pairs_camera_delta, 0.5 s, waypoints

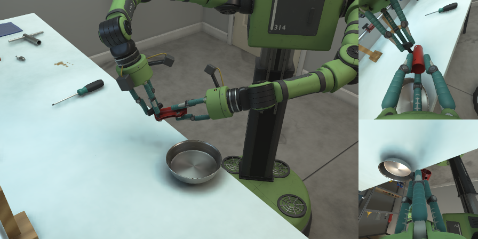R -72 -33 997, 36 78 51, -56 -26 79, 24. L -1 -25 1010, -92 15 37, 21 -59 78, 27. Camera 712, 0 -80 -60

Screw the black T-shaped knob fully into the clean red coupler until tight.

R: position x=+2 y=-1 z=+2 rotation rx=+17.7 ry=+38.5 rz=+25.2 grip=-24 | L: position x=+0 y=-1 z=-1 rotation rx=+0.0 ry=-0.1 rz=+0.1 grip=-27
